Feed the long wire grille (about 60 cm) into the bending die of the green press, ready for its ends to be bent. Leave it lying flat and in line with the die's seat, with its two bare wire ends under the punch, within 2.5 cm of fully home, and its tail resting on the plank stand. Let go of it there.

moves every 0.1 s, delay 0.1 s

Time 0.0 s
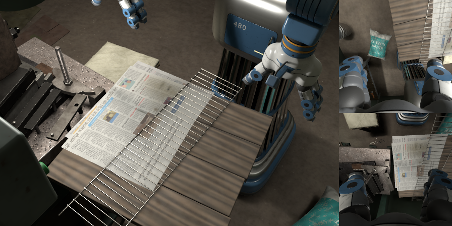C549 R464626445500600500580500440115t500428616i515570617m485570617e500550510 L554628374500600500420500560115t500572616i515429617m485429617e598550434

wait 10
R500502500 L500502500
R500508500e500509500 L500508500e500509500
R500516501e500517501 L500516500e500517500
R500523501e500521500 L501523501e500521500
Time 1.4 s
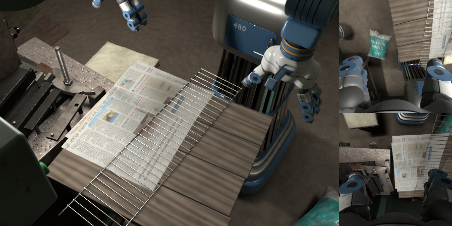C549 R464630445500600500580500440115t500428616i515570617m485570617e499554510 L554632374500600500420500560115t500572616i515429617m485429617e598554433

R500524500e500521499 L500524501e500521499
R501523500e499521499 L500523500e500521499
R501519500e500520500 L501519500e500520500
R500519500e500520501 L501518500e500520501
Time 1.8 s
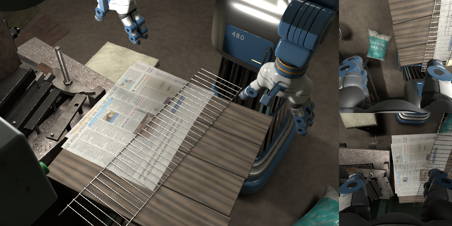C549 R464640444500600500580500440115t500428616i515570617m485570617e499563510 L554642374500600500420500560115t500572616i515429617m485429617e598563433

R500519501e500520500 L500519501e500520500
R500518501e500519501 L500518501e500519500
R500512500e501517501 L500513500e501518501
Re501510501 Le501510501
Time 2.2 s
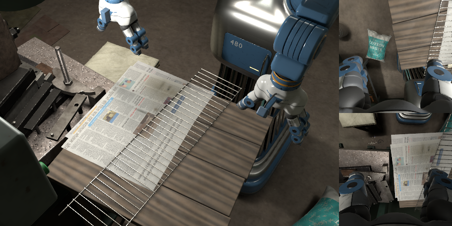C549 R464648445500600500580500440115t500428616i515570617m485570617e499572510 L554650374500600500420500560115t500572616i515429617m485429617e598572433

hold
hold
hold
hold
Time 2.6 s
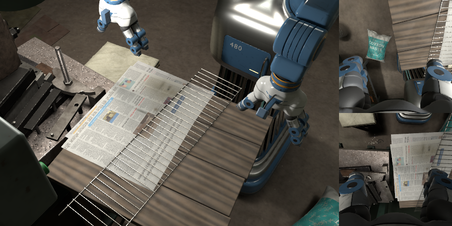C549 R464648445500600500580500440115t500428616i515570617m485570617e499572510 L554650374500600500420500560115t500572616i515429617m485429617e598572433

R503501499500497500500t500502500i500497500m500497500
R506502496500494500500t500509500i500491500m500491500
R508503493500491500500t500512500i500488500m500488500
R510504491500489500500t500511499i500489499m500489499
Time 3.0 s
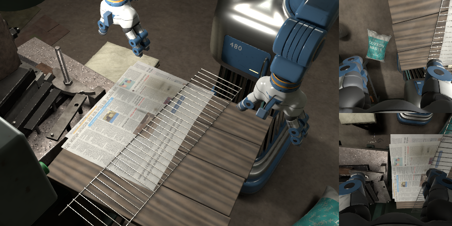C549 R466649443500600500585500447105t500435617i515563618m485563618e500573509 L554650374500600500420500560115t500572616i515429617m485429617e598572433

R512506488500485500500t500510499i500490499m500490499
R515508487500482500500t500511500i500489500m500489500
R516509486500482500500t500512499i500488499m500488499
R516510485500482500500t500512497i500488497m500488497
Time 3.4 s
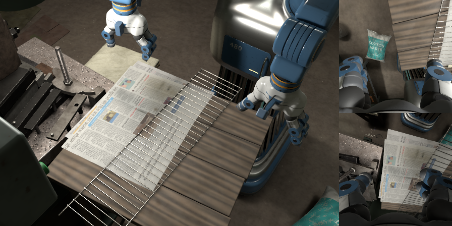C549 R472652437500600500595500470081t500447616i515551617m485551617e500575505 L554650374500600500420500560115t500572616i515429617m485429617e598572433

R515511486500482500500t500512495i500488495m500488495
R515510486500482499500t500513493i500487493m500487493
R515510486500481499500t500512494i500488494m500488494
R516511485500481500500t500512496i500488496m500488496
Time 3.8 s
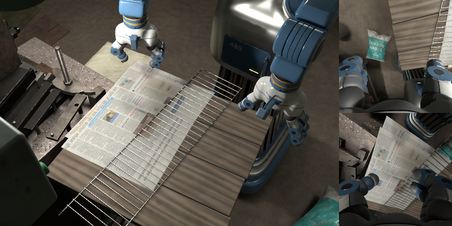C549 R479657430501600501600499498052t500462610i515536611m485536611e500579500 L554650374500600500420500560115t500572616i515429617m485429617e598572433

R516512486500482500500t500501500i500499500m500499500
R516512486500482500500t500509496i500492497m500492497
R515512486500482500500t500504499i500496499m500496499
R515512486500482500500t500508496i500494497m500494497
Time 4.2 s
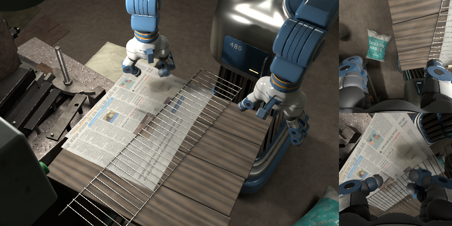C549 R485662424501600501597499526037t500470607i515529609m485529609e501584495 L554650374500600500420500560115t500572616i515429617m485429617e598572433

R516513486500481499500t500501500i500499500m500499500
R516513485500481499500t500503499i500497499m500497499
R515513486500482500500t500506497i500495498m500495498
R515513486500482500500t500499501i500500501m500500501
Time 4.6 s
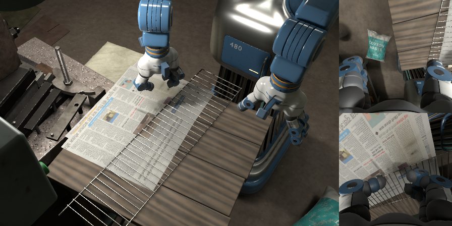C549 R492668417501600502585498552030t500473606i515526608m485526608e503589489 L554650374500600500420500560115t500572616i515429617m485429617e598572433

R516513486500482499500
R516513486500482499500
R513512488499484500500i500502501m500502501
R511510491499487500500
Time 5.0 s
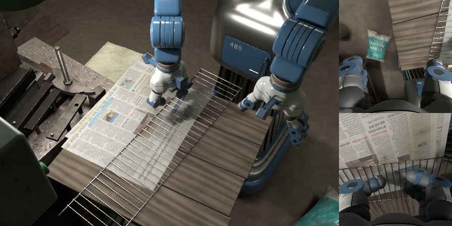C549 R498674411501600502568497573033t500472607i515527609m485527609e505596483 L554650374500600500420500560115t500572616i515429617m485429617e598572433

R508507493500491500500
R506505495500494500500
R503502497500496500500
hold
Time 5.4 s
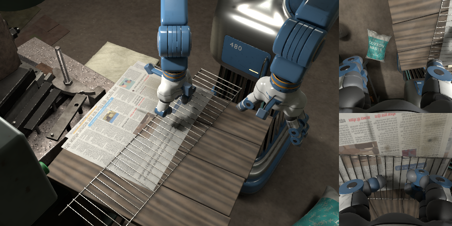C549 R501677408501600503560497580034t500471607i515528609m485528609e506599481 L554650374500600500420500560115t500572616i515429617m485429617e598572433

hold
hold
R499502500
R498506499
R498511500500501500500
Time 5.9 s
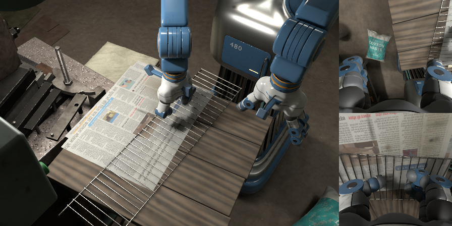C549 R501678408501600503560497580034t500471607i515528609m485528609e506600480 L554650374500600500420500560115t500572616i515429617m485429617e598572433

R499513500
R501513501
R501511500
R500508500
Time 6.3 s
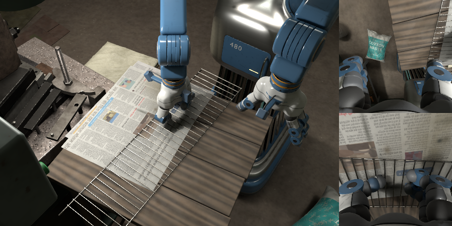C549 R501684408501600503561497580034t500471607i515528609m485528609e506603479 L554650374500600500420500560115t500572616i515429617m485429617e598572433

R500505500
R500503501
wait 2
Rt500502501i500498501m500498501
Rt500504500i500496500m500496500
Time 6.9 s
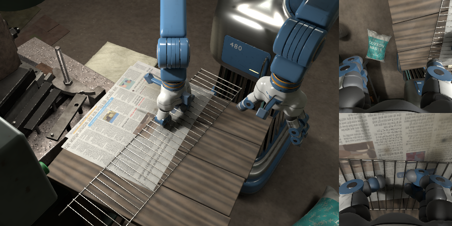C549 R500684408502600503561497579034t500471607i515527609m485527609e506603479 L554650374500600500420500560115t500572616i515429617m485429617e598572433

hold
Rt500499500i500495500m500495500
Rt500501500i500499500m500499500
Rt500503499i500498499m500498499
hold
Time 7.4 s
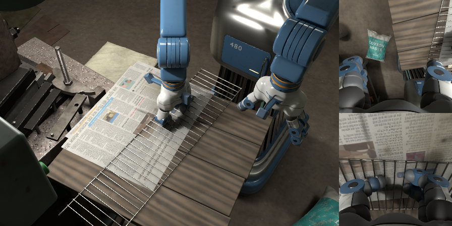C549 R500684408501600502561497579029t500473608i515525610m485525610e506603479 L554650374500600500420500560115t500572616i515429617m485429617e598572433

Rm500498499
Ri500498499
Rt500503499
hold
Rt500503499i500497499m500497499
hold
R500500501499500500500t500504498i500496498m500496498
R501497501498500501500
R500493501t500504499i500495498m500495498
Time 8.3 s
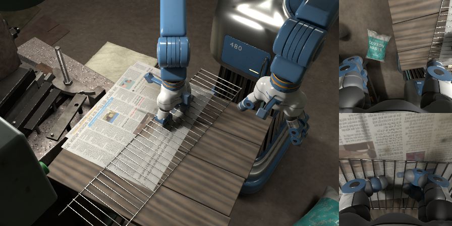C549 R500684408501600501561499580027t500475607i515524609m485525609e506602480 L554650374500600500420500560115t500572616i515429617m485429617e598572433

R500489500499500501500t500505498
R501488498498503501500
R502488497498506501500i500496498m500496498
R501490496498509501500
